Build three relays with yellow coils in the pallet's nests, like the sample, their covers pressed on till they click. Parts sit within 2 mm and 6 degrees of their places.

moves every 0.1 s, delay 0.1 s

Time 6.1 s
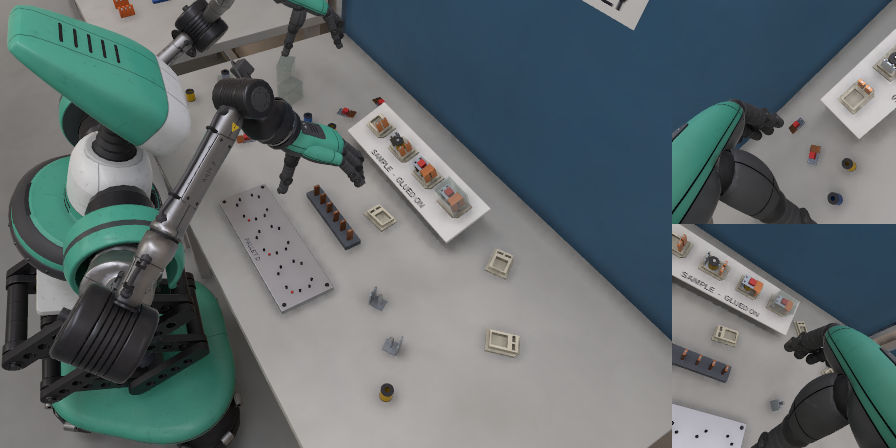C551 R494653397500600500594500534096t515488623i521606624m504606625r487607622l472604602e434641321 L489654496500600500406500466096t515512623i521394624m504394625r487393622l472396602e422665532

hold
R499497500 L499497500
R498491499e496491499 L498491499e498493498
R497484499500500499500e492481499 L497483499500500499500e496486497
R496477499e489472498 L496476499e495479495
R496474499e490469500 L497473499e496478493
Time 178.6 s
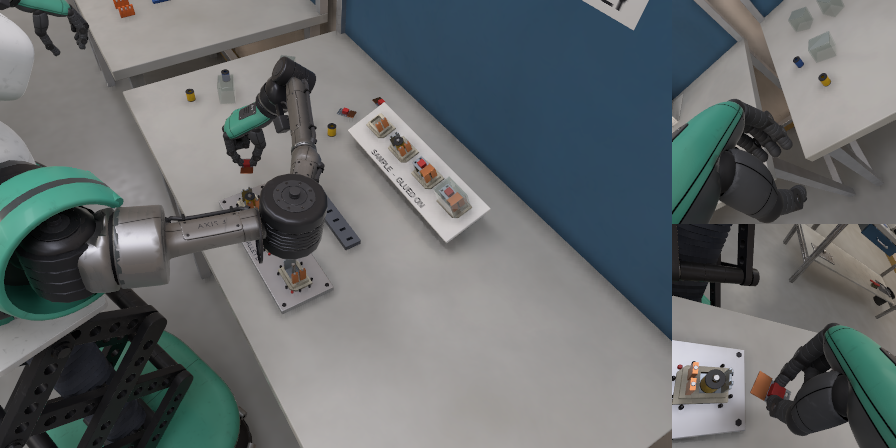C551 R455689442499600500401499486002t516534624i516558625m507545563r489543556l478541551e486642368 L351666511500600501418501443039t515480624i521426625m504426625r488425622l472423609e266621444

R504494468499471500500e502494495
R504498472499474500500e501497496
R503507482499483500500e500503498
R502514491499492500500e500505499
R501516497
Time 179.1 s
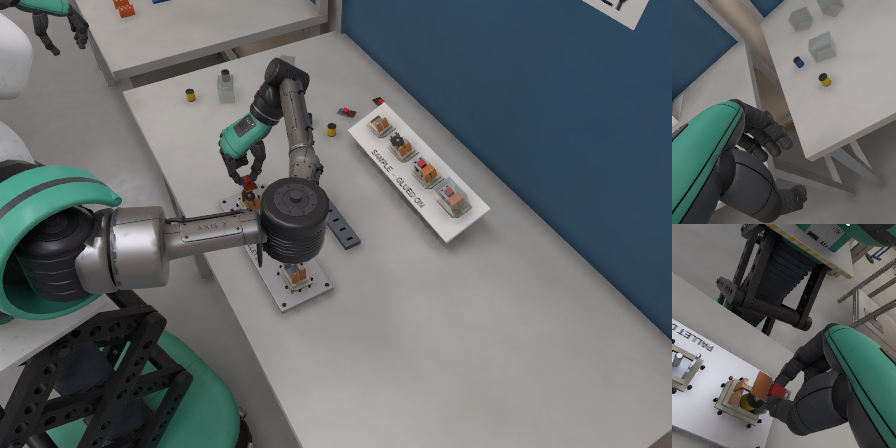C551 R457690431499600499412499452002t516534624i516558625m507545563r489543556l478541551e486642365 L351666511500600501418501443039t515480624i521426625m504426625r488425622l472423609e265620444

R500512500
R500506501
hold
hold
hold
R501501500
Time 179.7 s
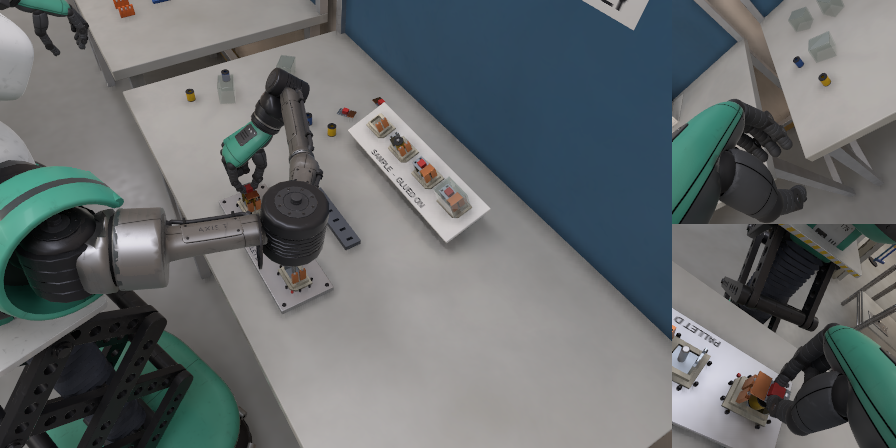C551 R457694431499600499413499452002t516534624i516558625m507545563r489543556l478541551e486643366 L351666511500600501418501443039t515480624i521426625m504426625r488425622l472423609e265621444

R501502500500499500500
R501504499
R500504499
R500505500
R500506500
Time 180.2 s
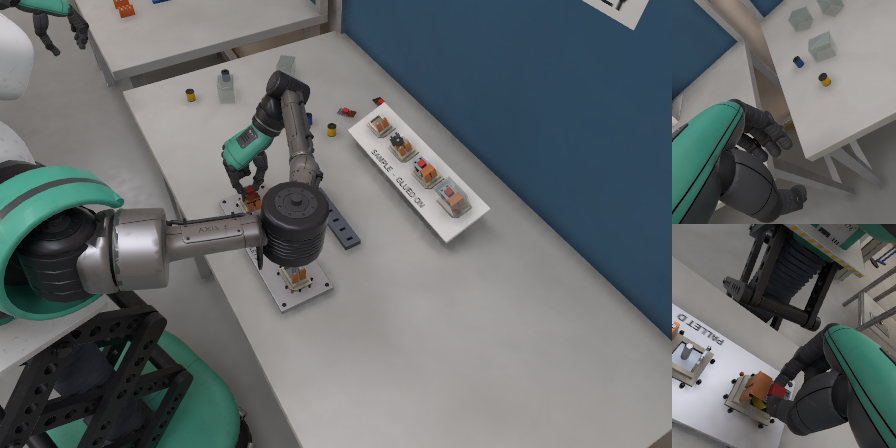C551 R457696431499600499413499451002t516534624i516558625m507545563r489543556l478541551e486644366 L351666511500600501418501443039t515480624i521426625m504426625r488425622l472423609e266621444

hold
hold
R500500500
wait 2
Lt500501500i500498500
Lt500508501i499490501m500508497r500506498l500501500
Lt500519501i497479501m501522480r500520487l503515496
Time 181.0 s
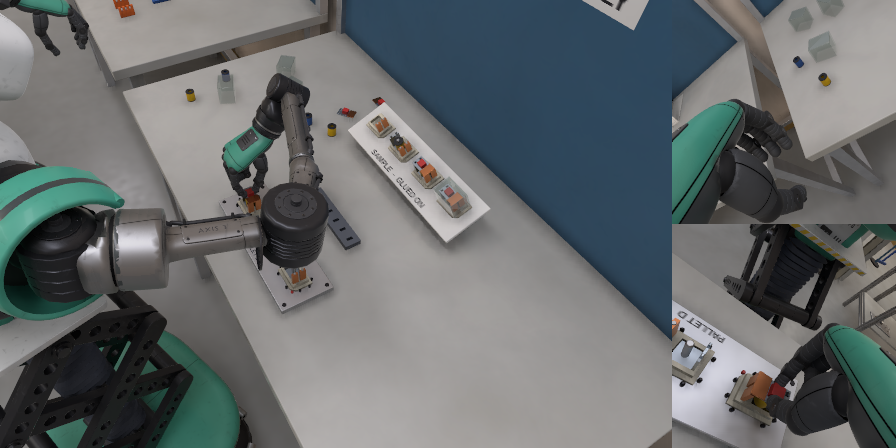C551 R457697431499600499413499451002t516534624i516558625m507545563r489543556l478541551e486645366 L351666511500600501418501443040t515481624i521425625m504426625r488425622l472423609e266621444

Lt500524500i495477500m502529460r502534464l506534481
Lt500523497i495480497m502520456r503528455l506534463
Lt500515497i497489497m501507472r502513464l504519458
Ll501505474
Lm500500497
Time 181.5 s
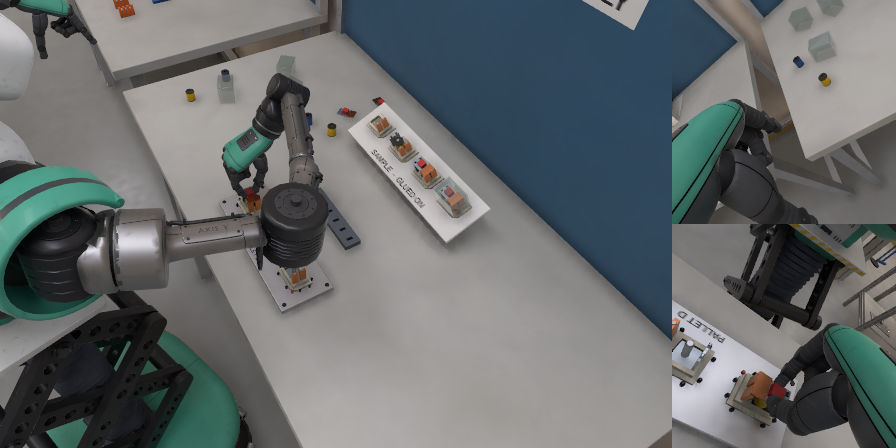C551 R457697431499600499413499451002t516534624i516558625m507545563r489543556l478541551e486645366 L351666511500600501418501443069t515511623i515397625m506456577r490461572l479461567e265621444

Lr500499495l500500495
Rt501510497i501490497 L502500500t500492502i500503501
Rt500503499i500497499 L514502504500502500500t500486502i500508501m500500499
Rt500499500i500501500 L529503508500505500500t500484501i500512501
Rt500499500i500501500 L543503510500508500500t500488500i500511500
